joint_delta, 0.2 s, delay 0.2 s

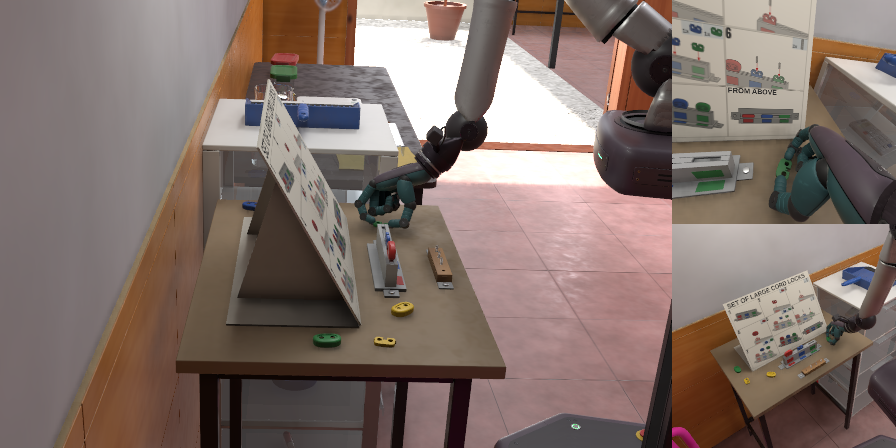R joints 13 56 13 119 -14 -36 27, 520 78 789, 10 44 -89, 98 -22 0, 14, tips 18 27 107, 17 66 108, 6 45 63, -10 42 57, -22 41 51. Torso joints 696. Base. Camera 359 1542 1373, 15 -92 -37, -98 -18 4

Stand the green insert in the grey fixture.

R501486503505501508502486t500502499i501495498m500500501r500501500l501500500 B500500500
